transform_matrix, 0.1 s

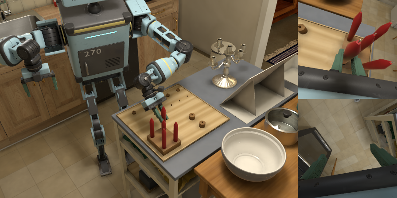R 379 -346 290, 0 0 -100, 0 100 0, 110. L 605 154 115, 67 24 -71, 34 -94 0, 20. Base. Camera 1551 -259 1077, -73 26 -63, 37 93 -4
right matrix: -1.000 0.000 0.000 0.379 0.000 1.000 0.002 -0.346 0.000 0.002 -1.000 0.290; gripper: 0.110
left matrix: 0.664 0.342 0.665 0.605 0.245 -0.940 0.238 0.154 0.707 0.005 -0.708 0.115; gripper: 0.020
base: 0.000 0.000 0.000

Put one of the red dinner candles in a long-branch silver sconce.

right matrix: -1.000 0.000 0.000 0.378 0.000 1.000 0.002 -0.346 0.000 0.002 -1.000 0.290
left matrix: 0.655 0.374 0.656 0.595 0.268 -0.927 0.261 0.174 0.707 0.005 -0.708 0.157; gripper: 0.000
